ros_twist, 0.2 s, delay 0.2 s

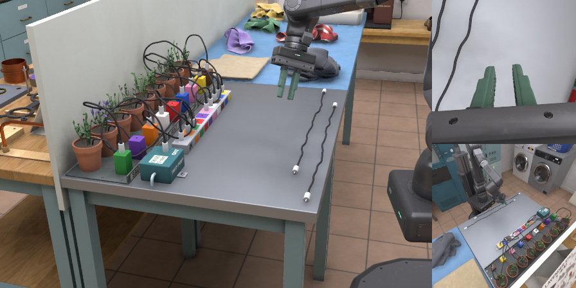R 482 -72 131, 20 42 -88, 92 23 32, 20. Base. Camera 535 1300 640, 9 -90 -43, -100 -9 -3

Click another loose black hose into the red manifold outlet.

twist: {linear: {x: -0.085, y: 0.149, z: -0.052}, angular: {x: 0.51, y: 0.34, z: -0.45}}
gripper: {position: 0.020}
cmd_vel: {linear: {x: 0.000, y: 0.000}, angular: {z: 0.00}}
